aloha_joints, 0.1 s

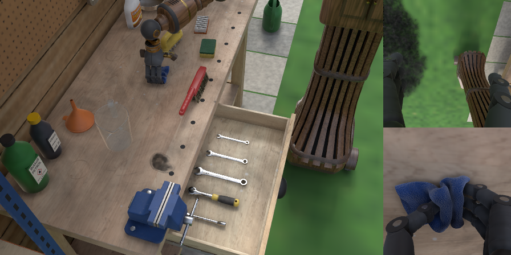R joints 13 65 57 63 -86 -37, 426 -750 178, 4 1 -100, 99 13 4, 27, tips 0 -17 141, 23 27 146, 0 27 146, -23 27 146. L joints -10 141 120 -47 58 -68, 435 371 454, 0 0 -100, 0 -100 0, 126, tips 0 76 145, 23 -74 147, 0 -74 147, -23 -74 147. Torso joints 790. Camera 1517 -179 1350, -58 -23 -78, -31 95 -5
[-0.170, 2.464, 2.101, -0.819, 1.008, -1.186, 1.00, 0.000, 0.076, 0.145, 0.023, -0.074, 0.147, 0.000, -0.074, 0.147, -0.023, -0.074, 0.147, 0.226, 1.128, 0.992, 1.106, -1.505, -0.654, 0.21, 0.000, -0.017, 0.141, 0.023, 0.027, 0.146, 0.000, 0.027, 0.146, -0.023, 0.027, 0.146, 0.790]

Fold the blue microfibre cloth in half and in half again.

[-0.176, 2.472, 2.098, -0.812, 1.001, -1.193, 1.00, 0.000, 0.076, 0.145, 0.023, -0.074, 0.147, 0.000, -0.074, 0.147, -0.023, -0.074, 0.147, 0.222, 1.126, 0.990, 1.110, -1.497, -0.653, 0.21, 0.000, -0.020, 0.143, 0.023, 0.026, 0.146, 0.000, 0.025, 0.146, -0.023, 0.026, 0.146, 0.790]
